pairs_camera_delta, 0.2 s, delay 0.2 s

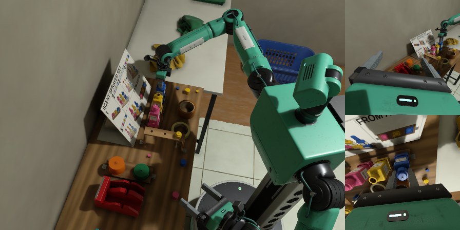R -59 -169 1738, -9 61 79, 21 -76 61, 31. L 72 258 1052, -72 -51 47, 64 -24 73, 110. Camera 1426, 9 -60 -79

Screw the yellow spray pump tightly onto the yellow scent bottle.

R: position x=+0 y=+0 z=-1 rotation rx=-0.1 ry=+0.6 rz=+0.7 grip=+20 | L: position x=+0 y=+0 z=+0
